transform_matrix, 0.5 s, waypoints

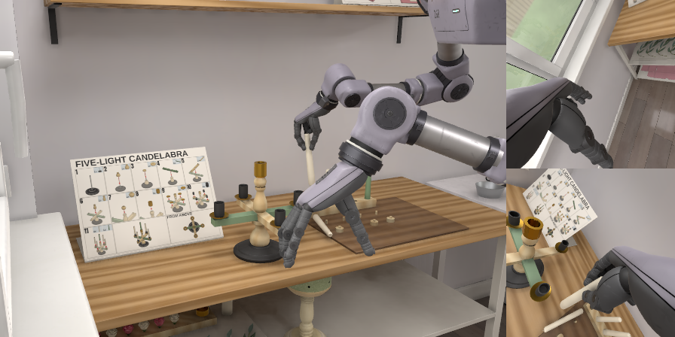R 319 -435 300, -9 -4 -99, 85 -53 -5, 7, tips 15 37 123, 21 58 124, 5 59 125, -12 42 56, -28 40 51. L 317 326 304, -15 17 -97, -99 4 16, 96, tips 15 12 123, 26 -105 124, 5 -106 125, -16 -106 122, -40 -102 103. Base. Camera 384 1024 618, 7 -96 -26, -100 -7 0
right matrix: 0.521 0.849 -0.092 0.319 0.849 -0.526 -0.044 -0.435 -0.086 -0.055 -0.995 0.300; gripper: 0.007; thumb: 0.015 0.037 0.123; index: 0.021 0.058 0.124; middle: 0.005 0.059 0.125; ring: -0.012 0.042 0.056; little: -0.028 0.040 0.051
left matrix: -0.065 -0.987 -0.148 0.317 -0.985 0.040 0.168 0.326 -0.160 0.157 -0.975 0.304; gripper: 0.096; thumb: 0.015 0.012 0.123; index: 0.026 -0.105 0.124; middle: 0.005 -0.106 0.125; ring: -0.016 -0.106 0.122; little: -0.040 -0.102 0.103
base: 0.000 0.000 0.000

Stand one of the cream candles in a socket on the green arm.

right matrix: 0.350 0.936 0.015 0.346 0.936 -0.350 -0.028 -0.389 -0.021 0.024 -0.999 0.314; gripper: 0.000; thumb: 0.020 0.071 0.105; index: 0.020 0.039 0.116; middle: 0.005 0.041 0.114; ring: -0.011 0.041 0.057; little: -0.027 0.039 0.052
left matrix: -0.065 -0.987 -0.148 0.317 -0.985 0.040 0.166 0.326 -0.158 0.157 -0.975 0.304
